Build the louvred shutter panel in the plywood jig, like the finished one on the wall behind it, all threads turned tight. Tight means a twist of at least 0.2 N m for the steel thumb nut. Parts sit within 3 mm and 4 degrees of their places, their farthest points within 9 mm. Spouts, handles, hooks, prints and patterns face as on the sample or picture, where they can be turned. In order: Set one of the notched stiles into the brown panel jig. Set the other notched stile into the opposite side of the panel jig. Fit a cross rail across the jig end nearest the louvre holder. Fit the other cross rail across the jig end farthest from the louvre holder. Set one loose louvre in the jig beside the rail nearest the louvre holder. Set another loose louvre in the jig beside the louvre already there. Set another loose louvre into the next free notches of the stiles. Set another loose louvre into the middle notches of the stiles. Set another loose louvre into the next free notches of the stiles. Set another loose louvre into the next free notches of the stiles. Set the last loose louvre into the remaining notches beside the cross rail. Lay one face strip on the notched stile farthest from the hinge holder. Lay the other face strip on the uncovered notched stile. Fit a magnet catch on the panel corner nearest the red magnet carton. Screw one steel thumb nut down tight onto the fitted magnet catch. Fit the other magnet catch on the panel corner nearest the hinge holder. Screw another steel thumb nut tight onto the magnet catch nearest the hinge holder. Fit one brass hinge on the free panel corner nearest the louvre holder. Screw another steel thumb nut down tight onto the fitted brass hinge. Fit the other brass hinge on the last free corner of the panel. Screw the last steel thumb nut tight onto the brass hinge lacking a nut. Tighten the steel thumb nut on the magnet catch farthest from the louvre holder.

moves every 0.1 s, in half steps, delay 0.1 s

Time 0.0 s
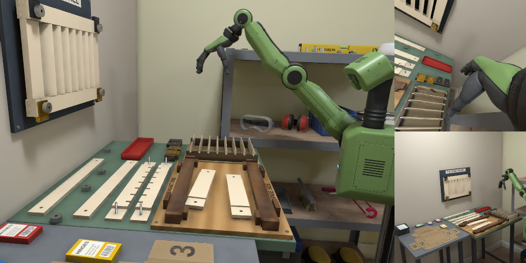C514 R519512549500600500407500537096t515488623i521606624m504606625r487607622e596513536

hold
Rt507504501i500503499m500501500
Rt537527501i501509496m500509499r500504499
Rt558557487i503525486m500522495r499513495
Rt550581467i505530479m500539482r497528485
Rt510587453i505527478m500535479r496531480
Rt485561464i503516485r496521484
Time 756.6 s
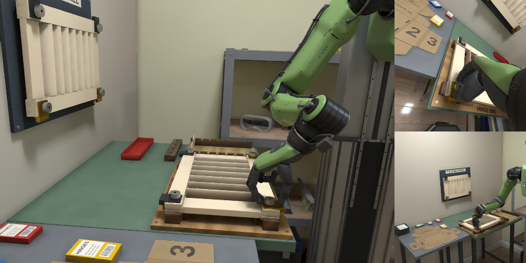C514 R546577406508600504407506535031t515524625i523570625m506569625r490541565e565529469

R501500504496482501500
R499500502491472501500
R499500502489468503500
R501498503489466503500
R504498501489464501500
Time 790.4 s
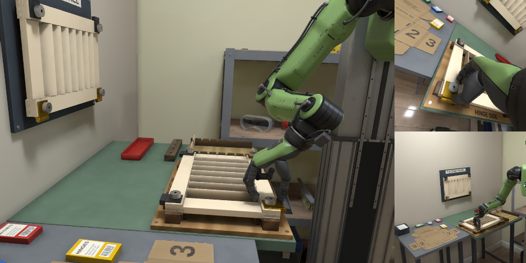C514 R545577411504600499405504530037t516519625i524571625m506572625r490540566e563526477

R502494507493500502500
R501492504493500502500
R499492502495500503500
R500496500497500501500
hold
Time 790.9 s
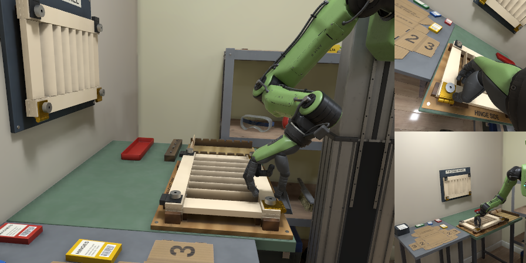C514 R545576412502600493405504530035t515522625i524571625m506572625r490540566e561523481

hold
hold
R501494496506496500500m500499500
R501488492513490498500t500505499i500498500m500497499r500500499
R502488488509480499500t500501500i500501500m500499500r499500500
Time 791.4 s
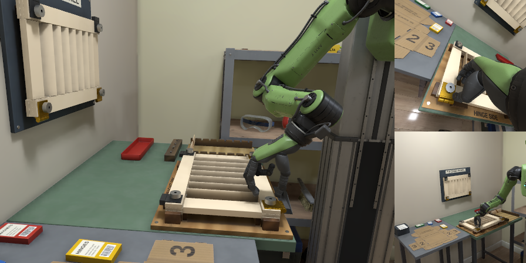C514 R546575411502600496404503528034t515522625i524571625m506571625r490540566e561524481

R500490485503472499500t500505499i500498500m500497499
R502494488498466499500t500499500i500499500m500501500r500500501
R504496489494464500500i500499500
R503498490494462500500
R501502490497462501500
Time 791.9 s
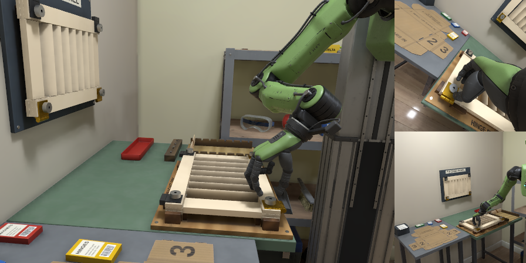C514 R546573408503600497400503499031t515524624i524570625m506570625r490540566e559521482

R501502490499462502500
R502502492499464502500
R503504497501464503500
R503506497505464504500
R503506497507464504500
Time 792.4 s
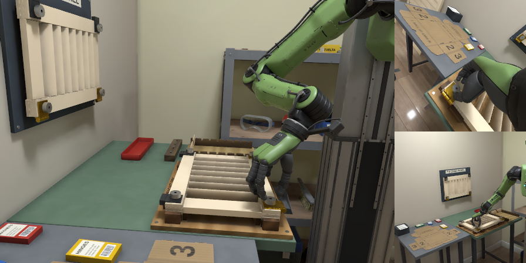C514 R546574406501600499406501465032t515524624i524570625m506571625r490540566e554515488

R503508499506464506500
R503508499506464506500
R502508501506464506500
R502510501506464506500
R503510499506466506500
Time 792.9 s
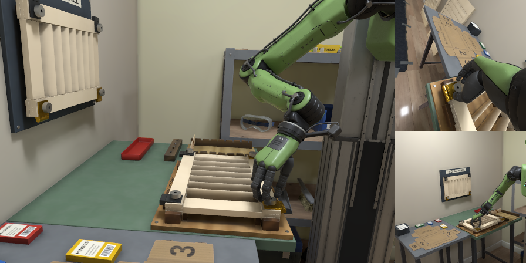C514 R547576406495600505424499435032t515524624i524570625m506571625r490540566e551511490

R503508499504472506500
R503504499503480505500
R500502500501490503500
hold
hold
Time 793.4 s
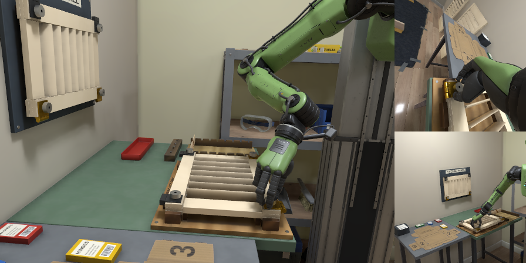C514 R547577406490599507438499422032t515524624i524570625m506571625r490540566e550509492

R502500501500500500500
hold
R500502500t500504500i500498500m500498500r500500499
R498504499t500501500i500499500m500499500r500501500
Rt500504500i500498500m500498500r500500499
Rt500499500i500501500m501500500r500500501
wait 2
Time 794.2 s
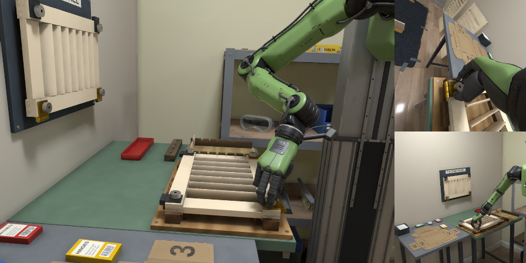C514 R547578406490599507438499422029t515525624i524569625m507569625r490540566e550509492

Rt500503500i500496500m500496500
R498502499498500499500
Ri500496500m500496500
R496502499t501504500i500495500m500496500
R496502499m500495500
Rt501504500i500495500m499500500
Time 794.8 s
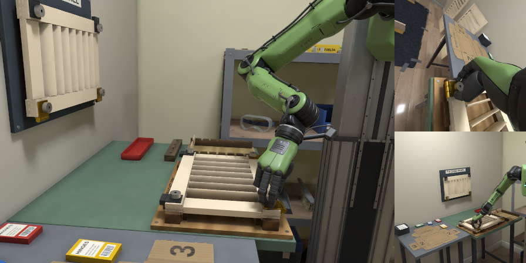C514 R547578406490599506438499422023t514527624i524565625m507565625r490540567e550508492

Rt501499500i500494500
Ri500494500m500502500
Ri499492499
Rt500502500i499496499m500499500
Rt501516496i498491497m500493498r500500498
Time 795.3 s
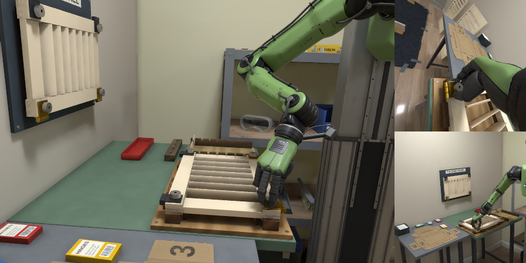C514 R547577406490599506438498421022t515526624i524561627m506565625r490540567e549508492

Rt503530490i497486494m499487495r500500497
Rt504538484i496481492m499484493r500500497
Rm499486493r500500497
R497504503501506498500i497480492m500485493r500500497
R497504503499512497500r500500497
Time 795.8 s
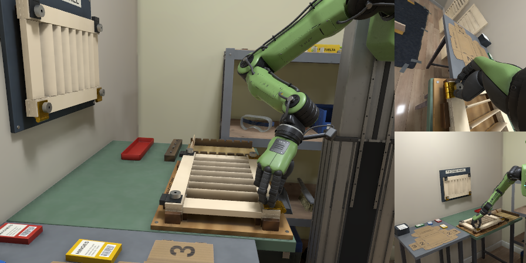C514 R547577406490599506438498422016t516530624i523560626m505561624r490540563e549508492

R497506503496520494500r500500497
R497506503494526492500
R496506505494528492500r500501497
R496506505492530491500
R494506504492530491500
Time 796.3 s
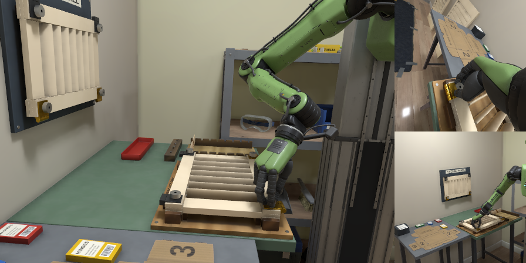C514 R547577406497600502425499434015t514530624i525558626m508562625r490541559e551510492

R494506504494530492500i495483493m498483492r500501498
R496506505496532492500
R496506505497532495500
R494506506499526496500t511534485m497481491r500501500
R496506507499520497500
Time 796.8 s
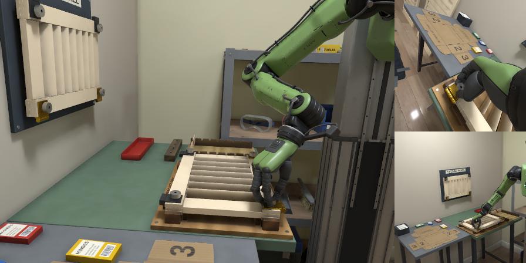C514 R547578405504600496410501457014t509531623i523557625m508564625r490542556e553513490

R496506507501512498500t514534485
hold
Rt515535485i498486494
hold
hold
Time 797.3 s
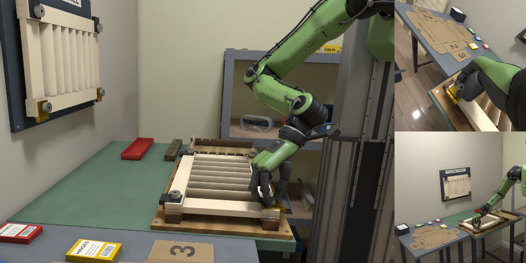C514 R547578405504600495407502465014t509530623i524555625m506564624r490543556e555515489

R498506506501514498500t515535484
R497504503501526496500
R497504503501532496500
R497504503503530497500
R497504503503520499500
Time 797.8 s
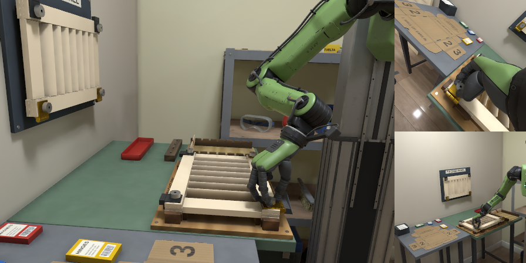C514 R547578406505600494402504481013t510531623i525555625m505563624r490543556e557518487

Rt516535484i495485493
hold
Rt518535483
R500500500500500500500
hold
hold
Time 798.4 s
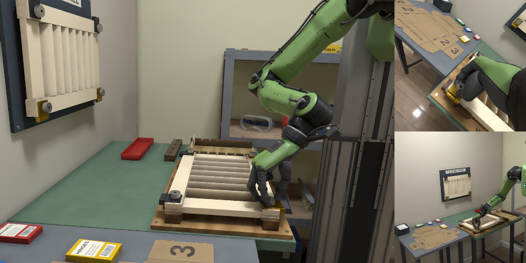C514 R547578406506600495401505484013t509531623i525555625m505563624r490543556e558519486

Rt519535483
Rt515531487i495487494m500484493
Rt508513497i498495498m500493498
Rt500499500i501500500m500501500
Rt500498500i501502500m500502500
Rt501498500i500503500m500503500
Rt501497500i500504500m500504500
Rt503492500i501513500m500510501r500499504
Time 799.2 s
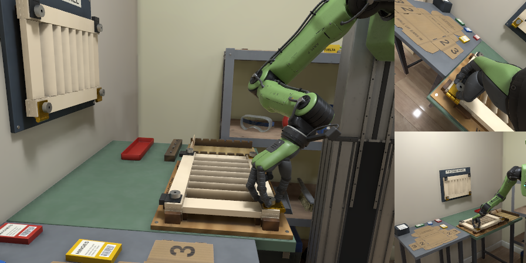C514 R547578406506600495401505485018t508528624i526558625m505565624r490543556e558519486

Rt505493500i499516499r500498506
Rt504496500i498516499m501504500r500498507
Rt503500501i497508500m501498500r500499505
R500500500i498500501r500499504
Ri499496501
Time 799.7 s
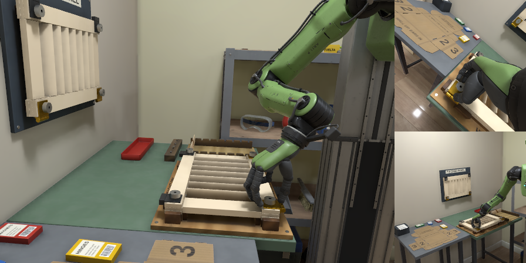C514 R547578406506600495401505485038t514521624i524576624m506574625r490541563e558520486

Rt501501500
hold
hold
R499498504t500502500
R496494505501498503500t501507499i500497500m500497500r500501499
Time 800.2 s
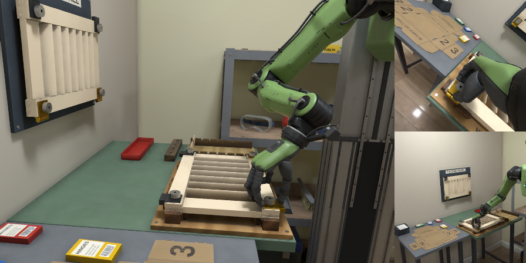C514 R546578406506600495401505485034t515523625i523572625m506572625r490540566e558519486

R497496503501486503500t500502500m500498500r500500501
R499498502501474503500t500506499i500497500m500497500r500501500
R502500501501468504500t500498500i501500500m500499500r500500501
R503500499501466504500t500498500
R503500499503466505500t500497500m500501500
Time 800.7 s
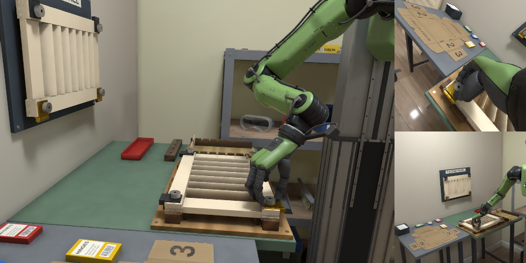C514 R546577407503600497406502467028t515526624i524569625m506569625r490540566e555515489

R501500498504466506500t500499500
R503500499506466506500
R503500499508468507500
R503500499508468509500
R503500499508470509500
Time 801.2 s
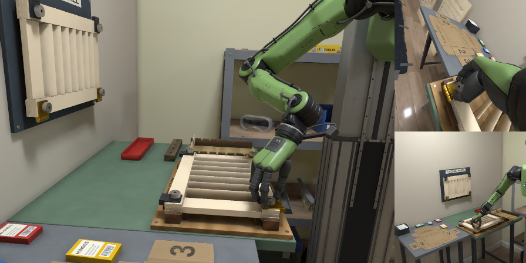C514 R546577406497600503421499439031t515524624i524570625m506569625r490540566e551510491

R503500499506476506500
R502500501504482506500
hold
hold
R501500498500500500500
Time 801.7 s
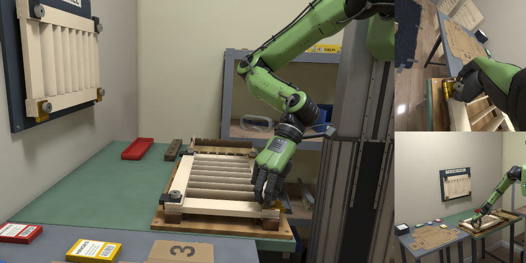C514 R546577407492599506432499426031t515524624i524570625m506570625r490540566e549508492

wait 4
R502500501
hold
hold
hold
Rt500505500i500495500m500495500
hold
Ri500495500m500495500
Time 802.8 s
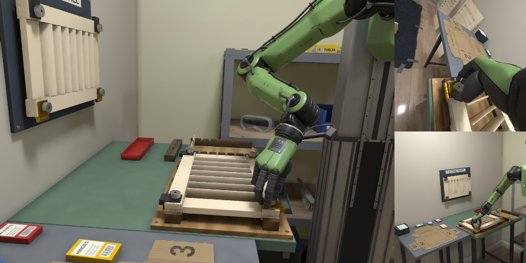C514 R546577406492599506432499426029t515525624i524569625m506569625r490540566e550509492

Rt500499500i500495500m500495500
Ri500495500m500495500
Ri499494500m500499500
Rt501508498i499497498m500497498r500500499
Rt502522493i498491496m499491495r500500497
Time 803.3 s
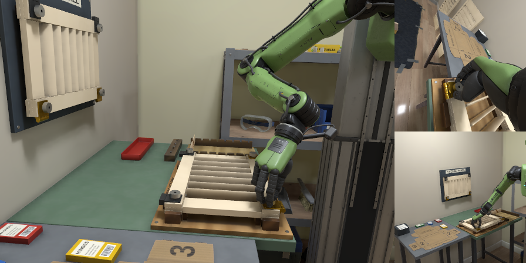C514 R546577406492599506432499426021t515526624i524561626m506562626r490540566e550509492

Rt503533487i497485493m499485493
Rt502526491i498487496m499488495r500500497
Rm500488495r500500497
Rt502528489i498486495m500487494r500500497
R499500502t501523492i498489496m500489495r500500497
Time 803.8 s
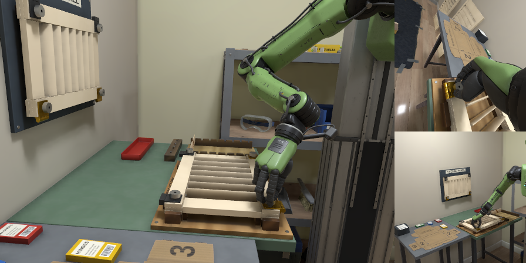C514 R546577406492599506432499426017t516529624i524561625m506561625r490540562e550509492

Rr500500497
hold
Rt501527490i497487495m500488494r500501498
Rt501523492i497489496m500489495r500501498
Rt501527490i497487495m499488494
Rt502530488i497485494m499486494r500501499
Rt502533486i497483493m499484493
Rr500502499
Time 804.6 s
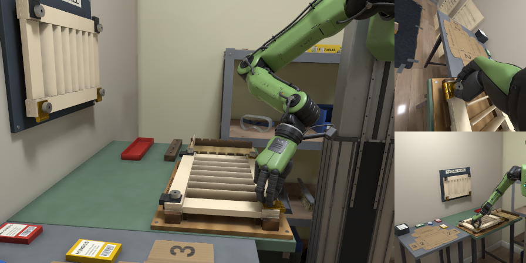C514 R546577406492599506432499426016t516530624i523561625m506561625r490542556e550509492

Rm499484492
R499500502498504499500
R499500502497510497500
R497502501496518494500
R497502503494524494500
R497502503492528491500
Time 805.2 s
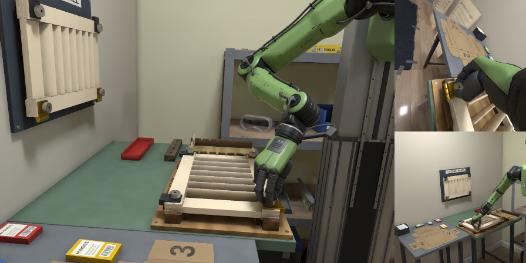C514 R547577406495600504427499431016t514530624i523560625m506561625r490544556e550509492

R496502505492532491500
R496502505494532492500
R496504505496532494500
R496504505496532494500t508533486i498486494
R496504505497532495500
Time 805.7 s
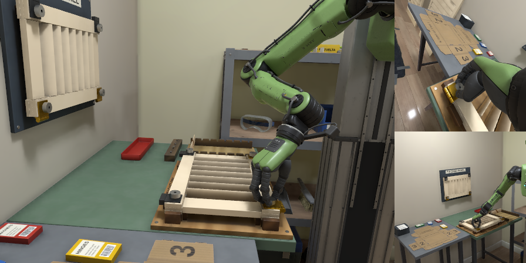C514 R547577406502600498411501453015t510530623i523559625m506562625r490544556e552512490

R496502505499530496500t511532486m499483492
R496502505499524497500
R496502505501516498500t513532486
hold
Rt515532486
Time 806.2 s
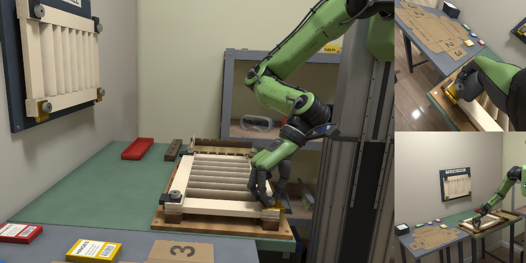C514 R546577406504600495403503474013t508531623i525558624m505562624r490544556e556516488

hold
hold
R497502503501514498500t516532486i496486494
R497502503501526498500
R496502505503532497500t517532485m500483492
R498502506505530497500
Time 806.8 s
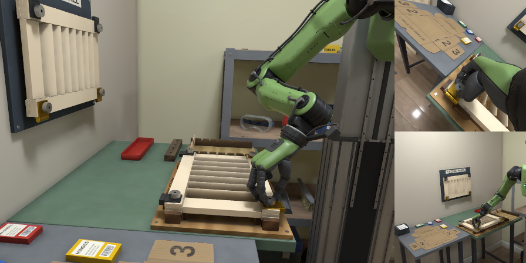C514 R546577406505600495402504483014t508531623i525558624m505562624r490544556e557518487

R498502506504520499500t518533485
hold
Rt518533485i496483493
Ri495480492m500491496
Rt510525491i496484494m500494497
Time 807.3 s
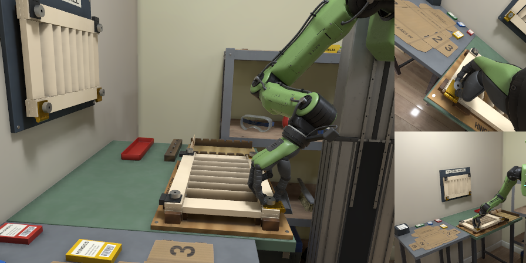C514 R546577408505600496400505497012t513531623i525562625m505555623r490544556e559521484

Rt504509498i498494498m500498499
Rt500499500i501500500m500501500
Rt500498500i500502500m500503500
Rt501497500i500503500m500504500
Rt501497500i500505500m500505501
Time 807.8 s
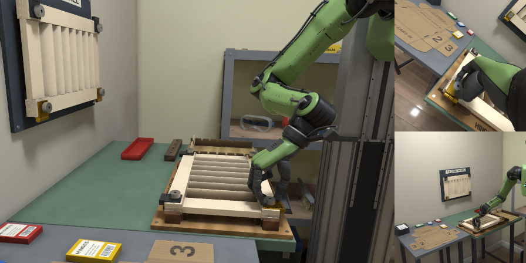C514 R546578407505600496400505497016t512529624i525563625m504557623r490544556e560521484

Rt502493500i500509500m501512502r500498504
Rt502493500i499507500m501514502r500497506
Rt502496501i499503500m502510502r500498507
Rt501500501i499500500m501503501r500499506
hold
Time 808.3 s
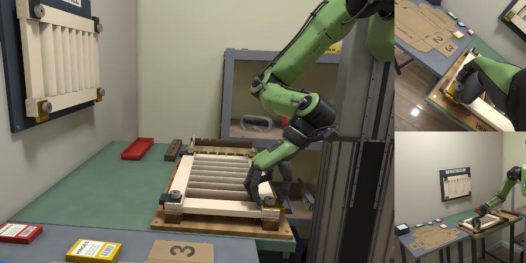C514 R546578407505600496400505497036t515521624i524572625m506572625r490541561e560522483

Rr500500503
Rm500499500
Rr500500501
hold
R500498500
R500488500504500501500
R501474498505500504500
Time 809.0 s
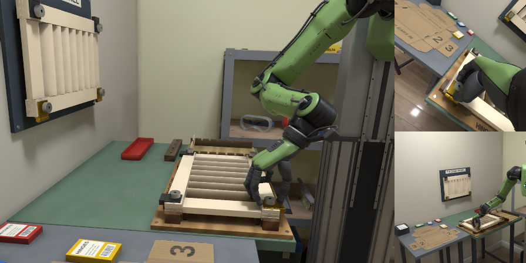C514 R546577407505600496400505497034t515522625i524571625m506571625r490541566e560522483

R501462498501502504500
R501460503496504505500
R501474503497504503500
hold
hold
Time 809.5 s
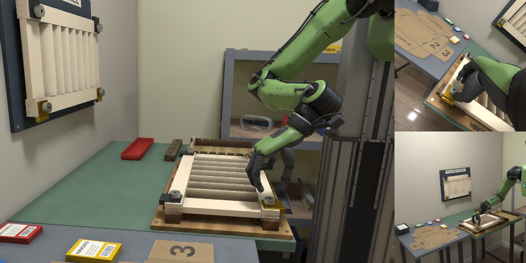C514 R546569407501600496400501499034t515522625i524571625m506571625r490541566e557520482

hold
B500500495
B501500482
R499500502 B502500463
R499500504 B502500448
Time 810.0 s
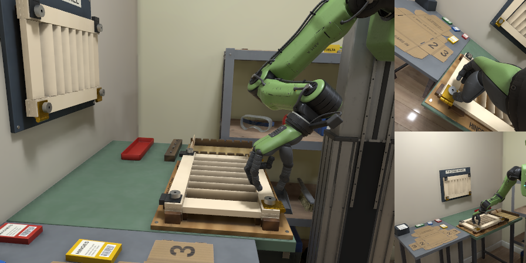C514 R545569409501600496400501501034t515522625i524571625m506571625r490541566e557520484

B503500440
B503500441
B502500448
B501500463
B501500483
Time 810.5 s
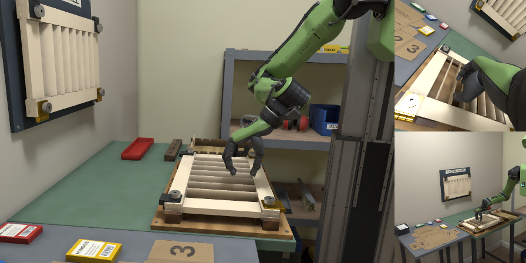C514 R533569431500600496402501522034t515522625i524571625m506571625r490541566e561520502

R501500498
hold
hold
hold
hold
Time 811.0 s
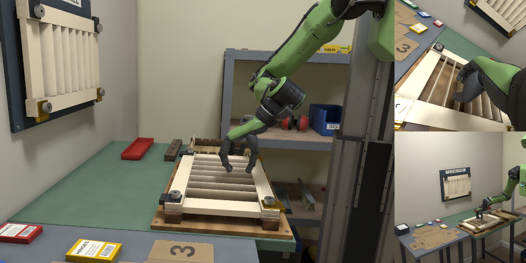C514 R532569434500600496403501525034t515522625i524571625m506571625r490541566e562520505

R481500488504494501500i500499500
R460500473510486503500
R442500458514480502500
R429500452516478503500
R424500450516476503500
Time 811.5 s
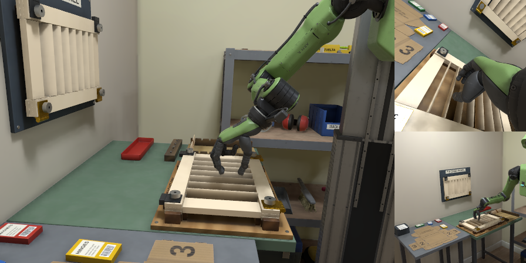C514 R525570429499600502401499516033t515522625i524571625m506571625r490541566e559521499

R423498452516476503500
R422498454514476502500
R422500454512476502500
R427502458513478500500
R434504462511480499500
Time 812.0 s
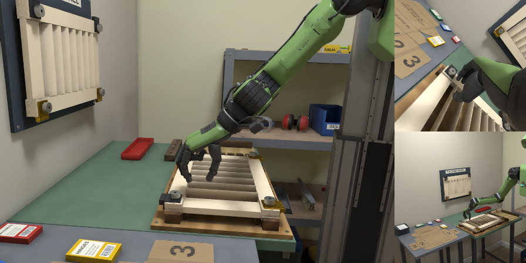C514 R503570417496599516400497493033t515522625i524571625m506571625r490541566e554522482

R450506471509482499500
R468508481506488500500
R485504493502494501500
hold
hold
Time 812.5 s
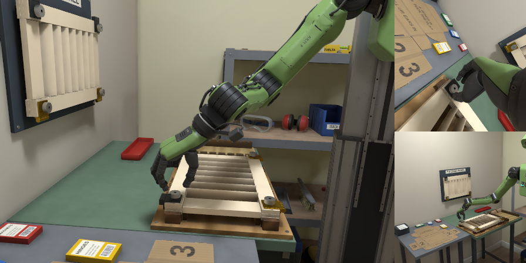C514 R492572410495597523402500480033t515522625i524571625m506571625r490541566e552521471

hold
R500512500498500499500
R499522502
R501526504496500499500
R499524502
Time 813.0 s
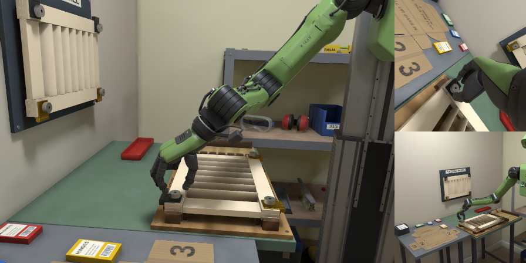C514 R492574411495597522402500480033t515522625i524571625m506571625r490541566e552522472

R500516500496500499500
hold
hold
R499500502500500500500i500501500
Rt500502500m500499500
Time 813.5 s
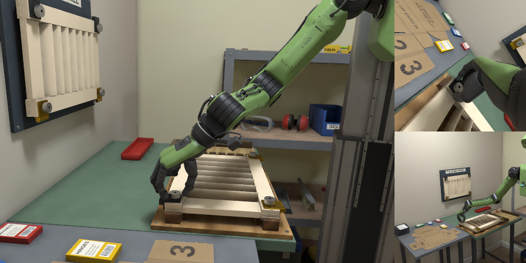C514 R492577411495598520402499480033t515522625i524570625m506571625r490541566e553522472

Rt500506499i500498500m500497499r500500499
Rt501510498i499496500m500495499r500500497
Rt500499500i500499500m500499500r500499500
Rt500497500i500501500r500500501
hold
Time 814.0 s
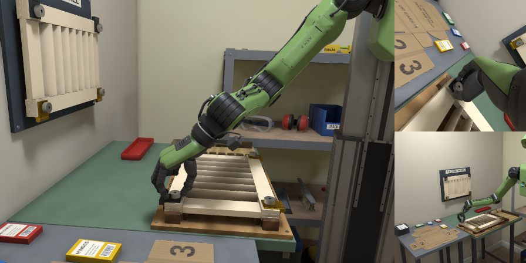C514 R491577411495598520402499480027t515526624i523568625m506568625r490540565e553522472

Rt500499500
Rt500503500i500497500m500496500
Rt500504500i500496500m500495500
Rt500504500m500495500
Rt500499500i500496500m500495500
Ri500496500m500495500
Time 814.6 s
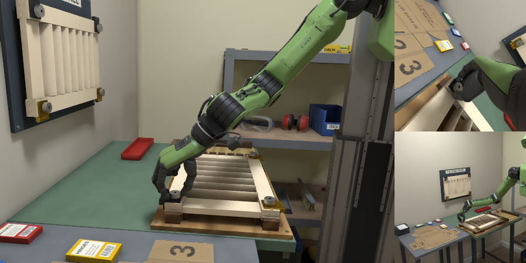C514 R491577411495598520402499480023t515527624i524565625m506564625r490540566e553522472

Ri500496500m500495500
Ri500496500m500500499
Ri500495500m500501499
Rt501513497i499495498m500493497r500500499
Rt502526492i498489496m499486495r500500497
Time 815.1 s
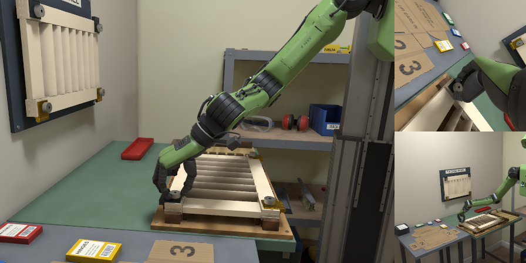C514 R491577411495598520402499480022t515525624i524561626m506562625r490540566e553522472

Rt504535486i497483493m499481492
Rt502527491i498487495m499486494r500500497
Rt502523492i498489496m500487494r500500497
Rt501524491m499486493
Rt502528489i497487494m499484492r500500497
